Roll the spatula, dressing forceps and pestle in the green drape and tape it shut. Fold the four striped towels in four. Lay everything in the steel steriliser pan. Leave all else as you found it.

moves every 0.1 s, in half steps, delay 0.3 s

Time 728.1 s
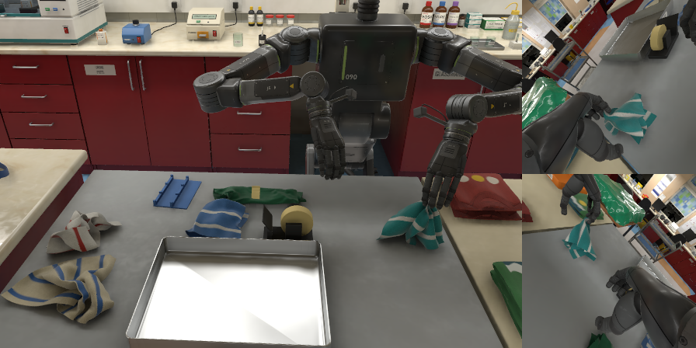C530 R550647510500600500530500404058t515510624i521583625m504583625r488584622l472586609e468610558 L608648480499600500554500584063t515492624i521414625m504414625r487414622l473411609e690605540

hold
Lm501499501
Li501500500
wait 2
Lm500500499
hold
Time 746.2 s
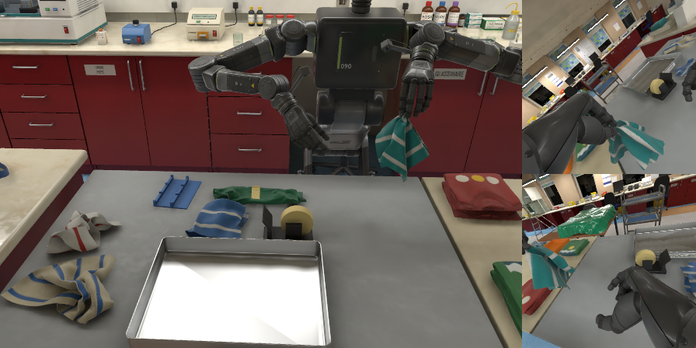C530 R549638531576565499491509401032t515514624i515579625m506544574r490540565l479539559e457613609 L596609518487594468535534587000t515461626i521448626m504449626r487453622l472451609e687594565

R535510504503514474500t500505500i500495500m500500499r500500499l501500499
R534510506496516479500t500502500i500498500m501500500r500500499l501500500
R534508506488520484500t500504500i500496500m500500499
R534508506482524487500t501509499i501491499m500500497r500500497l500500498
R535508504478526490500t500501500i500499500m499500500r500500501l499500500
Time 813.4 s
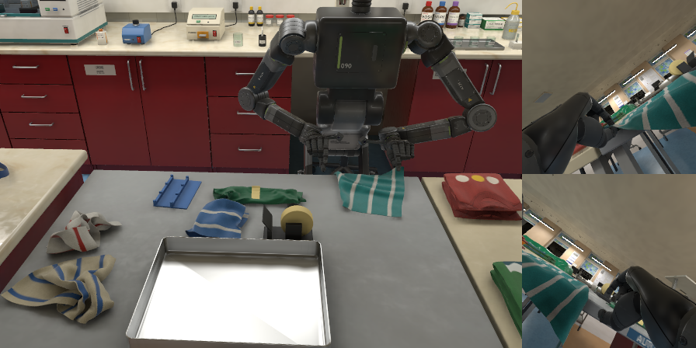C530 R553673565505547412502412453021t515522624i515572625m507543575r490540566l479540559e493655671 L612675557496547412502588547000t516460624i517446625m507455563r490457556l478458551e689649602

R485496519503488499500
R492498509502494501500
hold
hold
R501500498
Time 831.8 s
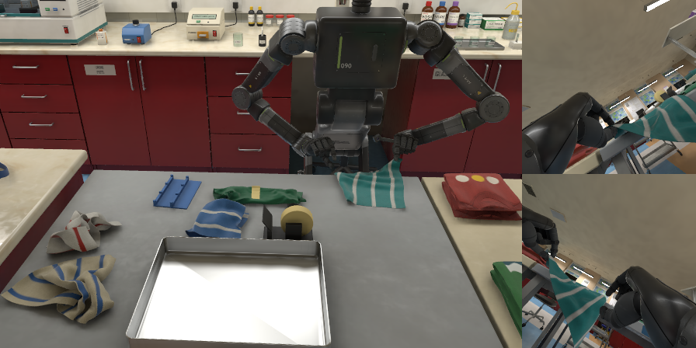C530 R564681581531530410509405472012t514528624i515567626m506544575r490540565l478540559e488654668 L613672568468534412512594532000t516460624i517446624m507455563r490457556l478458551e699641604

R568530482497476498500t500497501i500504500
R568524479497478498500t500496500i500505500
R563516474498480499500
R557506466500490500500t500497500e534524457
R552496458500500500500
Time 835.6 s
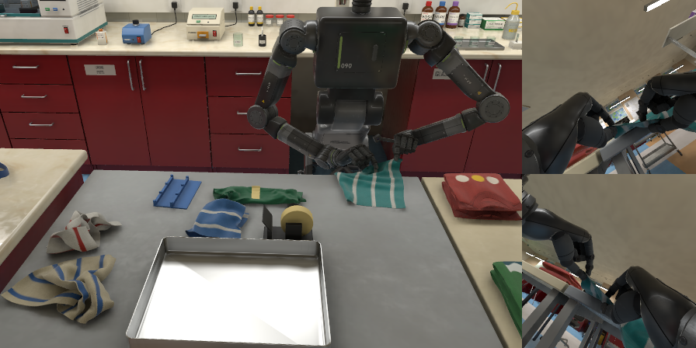C530 R594679566551526418514403478000t515536624i516558625m506544574r490540566l479539559e503666649 L613672568467534412512594532000t516460624i517446624m507455563r490457556l478458551e699641604

R475498504500506500500
R474498506500508500500
R472496505500508500500
R471496506500508500500
R472496505500510500500
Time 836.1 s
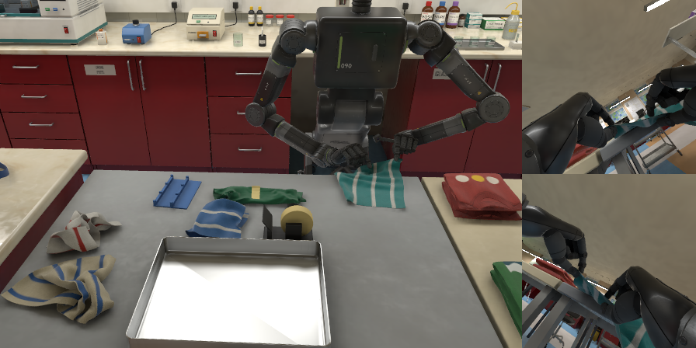C530 R589679567547526416513403477000t515536624i516558625m506544574r490540566l479539559e501665653 L613672568467534412512594532000t516460624i517446624m507455563r490457556l478458551e699641604

R474498506500510500500e489492515
R474498506500510500500
R474498506500508500500
R474500506503510499500
R475500504503510499500
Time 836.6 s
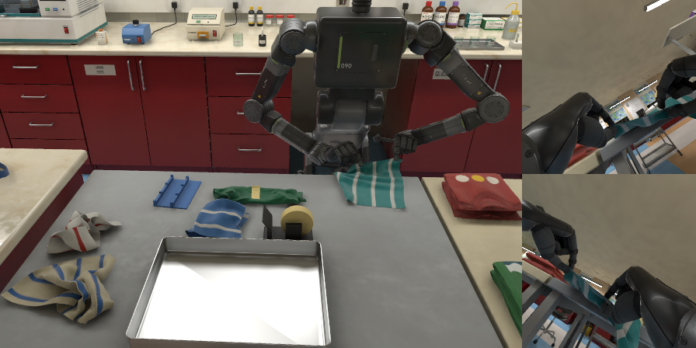C530 R582678569541526413511403476000t515536624i516558625m506544574r490540566l479539559e499663657 L613672568467534412512594532000t516460624i517446624m507455563r490457556l478458551e699641604

R475498504502512501500
R475498504502510501500
R476498502503510502500
R476500502503512502500
R476500502504512500500
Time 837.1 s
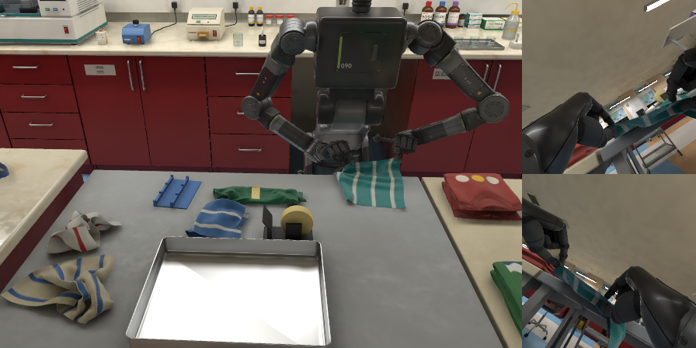C530 R576678570533527410509404474000t515536624i516558625m506544574r490540566l479539559e498661662 L613672568467534412512594532000t516460624i517446624m507455563r490457556l478458551e699641604

R475500504503512499500
R475498504502510501500
R473498503502512501500
R472498500502512501500
R473498503503512499500
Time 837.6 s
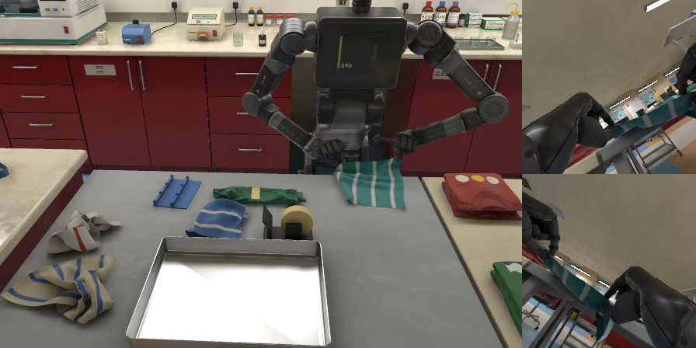C530 R569678571525530408507405471000t515536624i516558625m506544574r490540566l479539559e498659667 L613672568467534412512594532000t517460624i517446624m507455563r490457556l478458551e699641604

R473498503503510499500
R473498503502508501500
R473498503502508501500
R472498500504508500500
R477498500504506500500
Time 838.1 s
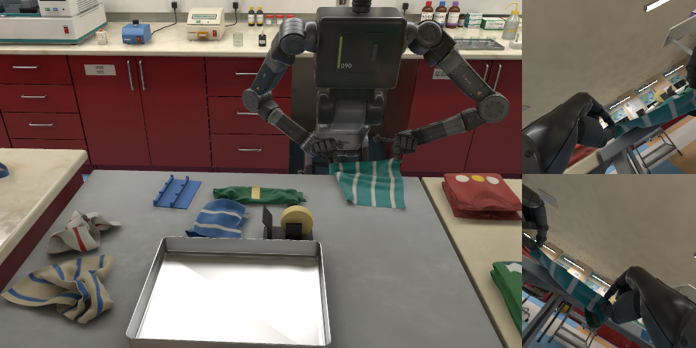C530 R562678572515532406505405469000t515536624i516558625m506544574r490540566l479539559e498657672 L613672568467534412512594532000t517460624i517446624m507455563r490457556l478458551e699641604

R481498501503504499500
R484498500502504501500
R488500500
R493500500500502500500
hold
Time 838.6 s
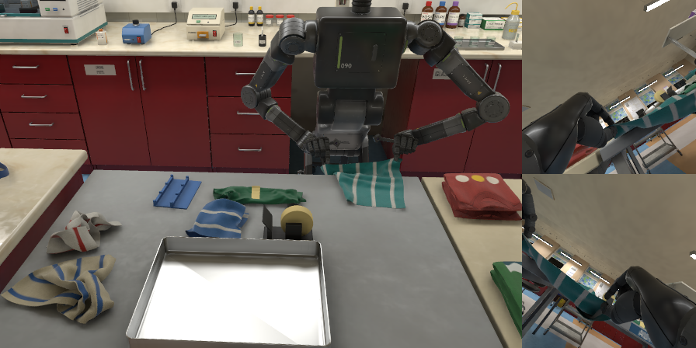C530 R557678573511534407504406466000t515536624i516558625m506544574r490540566l479539559e497655675 L613672568467534412512594532000t517460624i517446624m507455563r490457556l478458551e699641604

hold
hold
hold
hold
hold
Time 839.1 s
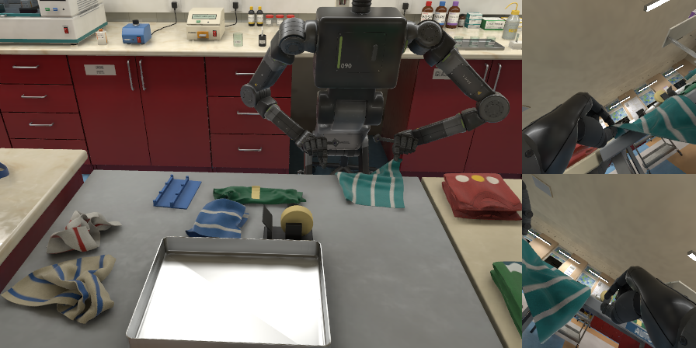C530 R555678573509534406503406466000t515536624i516558625m506544574r490540566l479539559e496654675 L613672568467534412512594532000t517460624i517446624m507455563r490457556l478458551e699641604

hold
hold
hold
hold
hold
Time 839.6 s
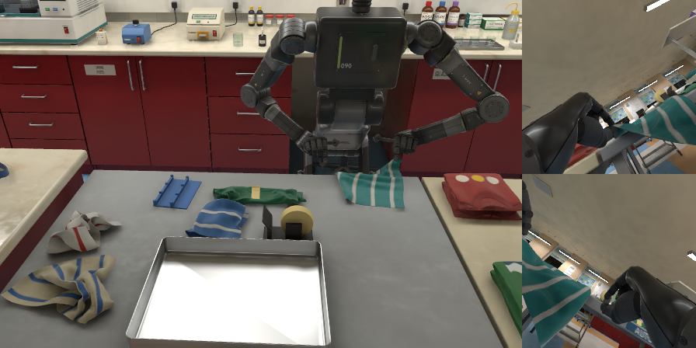C530 R555678573509534406503406466000t515536624i516558625m506544574r490540566l479539559e496654675 L613672568467534412512594532000t517460624i517446624m507455563r490457556l478458551e699641604

hold
hold
hold
hold
hold
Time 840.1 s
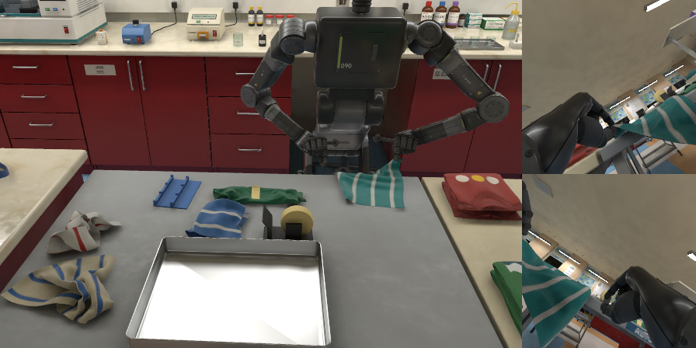C530 R555678573509534406503406466000t515536624i516558625m506544574r490540566l479539559e496654675 L613672568468534412512594532000t517460624i517446624m507455563r490457556l478458551e699641604

hold
hold
hold
hold
hold
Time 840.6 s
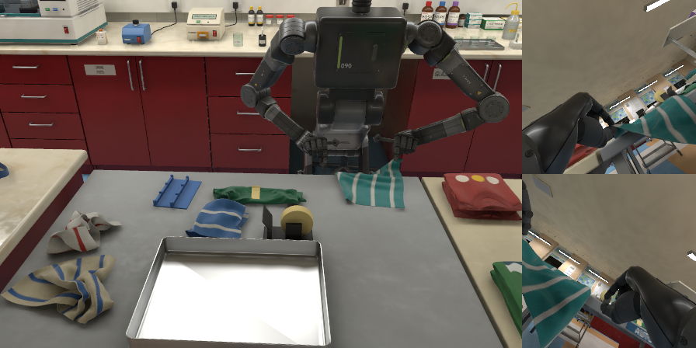C530 R555678573509534406503406466000t515536624i516558625m506544574r490540566l479539559e496654675 L613672568467534412512594532000t517460624i517446624m507455563r490457556l478458551e699641604

hold
hold
hold
hold
hold
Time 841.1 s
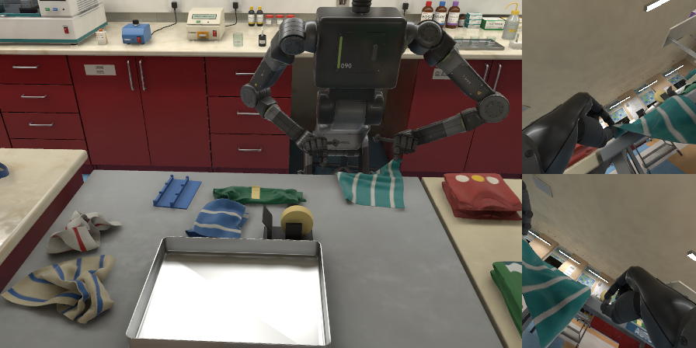C530 R555678573509534406503406466000t515536624i516558625m506544574r490540566l479539559e496654675 L613672568468534412512594532000t517460624i517446624m507455563r490457556l478458551e699641604

hold
hold
hold
hold
hold
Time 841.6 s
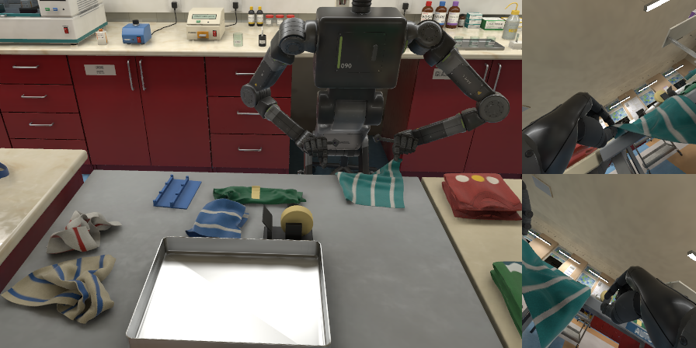C530 R555678573509534406503406466000t515536624i516558625m506544574r490540566l479539559e496654675 L613672568467534412512594532000t517460624i517446624m507455563r490457556l478458551e699641604

Rt500499500i500502500
R502502504500498500500
R507504508500494500500t500497500i499503500
R512506516498488499500
R517508519498484499500t500496500i499503500
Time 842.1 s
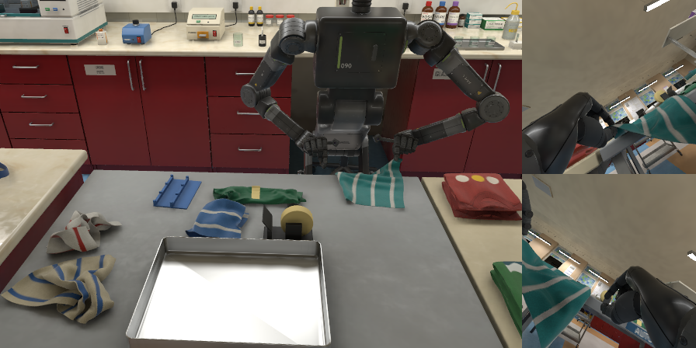C530 R555678573509534406503406466001t515535624i516558625m506544574r490540566l479539559e496654675 L613672568467534412512594532000t517460624i517446624m507455563r490457556l478458551e699641604

R522512522498480499500i499504500
R528516523497476498500t500497500
R533518519496474500500t501496500i500505500
R537518512496474500500i500503500
R541520505497476498500t500496500i500505500
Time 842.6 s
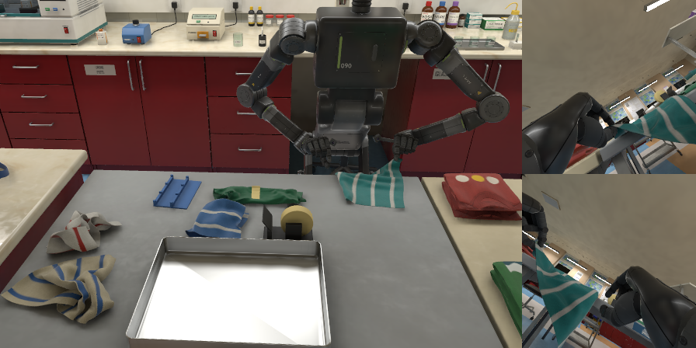C530 R560680578521533408507406468007t515531624i515563625m506544574r490540566l479539559e493653673 L613672568468534412512594532000t517460624i517446624m507455563r490457556l478458551e699641604

R545522498497476498500e500520456
R552526490497478498500t500496500i500504500e509524452
R556528486498478499500e516528452
R560528484499478497500t500496500i500503500
R558524483498480499500t500497500i500503500
